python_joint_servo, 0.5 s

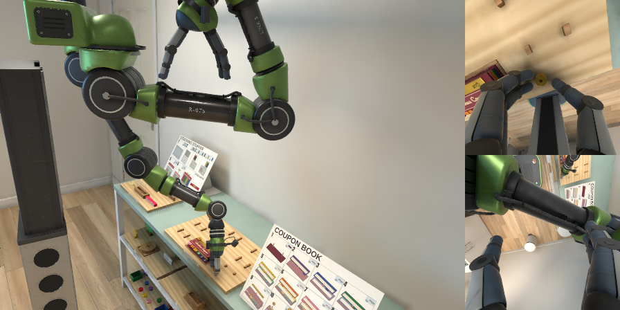R joints 29 78 129 20 115 -14, 233 -344 1628, 0 0 -100, 100 0 0, 126, tips 0 -75 146, 12 74 147, -12 74 147. L joints -38 22 45 41 -62 87, 437 -126 839, 2 4 -100, -37 -93 -5, 28, tips 0 23 146, 12 -22 146, -12 -22 147. Torso joints 828. Base. Camera -65 -999 1707, 50 79 -35, 86 -51 6
right.servo_j([0.502, 1.365, 2.256, 0.349, 2.002, -0.246])
right.gripper.move(0.126)
right.move_thumb(0.000, -0.075, 0.146)
right.move_index(0.012, 0.074, 0.147)
right.move_middle(-0.012, 0.074, 0.147)
left.servo_j([-0.656, 0.383, 0.782, 0.718, -1.081, 1.521])
left.gripper.move(0.028)
left.move_thumb(0.000, 0.023, 0.146)
left.move_index(0.012, -0.022, 0.146)
left.move_middle(-0.012, -0.022, 0.147)
torso.move(0.828)
base.move(0.000, 0.000, 0.000)

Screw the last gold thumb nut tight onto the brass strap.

right.servo_j([0.501, 1.365, 2.256, 0.349, 2.003, -0.245])
left.servo_j([-0.654, 0.388, 0.763, 0.723, -1.072, 1.508])
left.gripper.move(0.020)
left.move_thumb(0.000, 0.018, 0.145)
left.move_index(0.012, -0.018, 0.146)
left.move_middle(-0.012, -0.018, 0.147)
